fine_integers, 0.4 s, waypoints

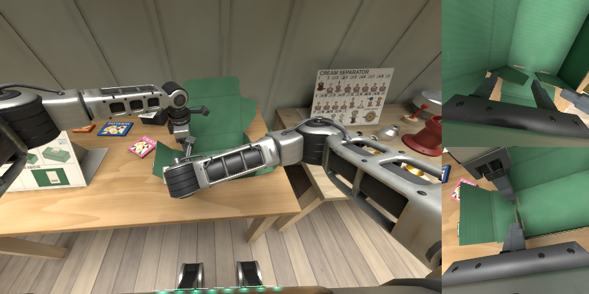R 393 103 87, 61 16 -78, 14 -99 -9, 0. L 506 117 88, 0 0 -100, -99 -14 0, 70. Base. Head -2 48. Camera 117 -2 510, 66 -2 -75, -3 -100 0
39282,10255,8680,-28371,-1572,-9879,0,50635,11660,8756,23748,-20562,80,7046,0,0,0,-292,8459

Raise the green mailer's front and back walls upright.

39267,9987,7926,-28511,-1558,-9717,0,47155,11134,7798,23585,-20397,-331,6977,-36,-1,0,-456,8374
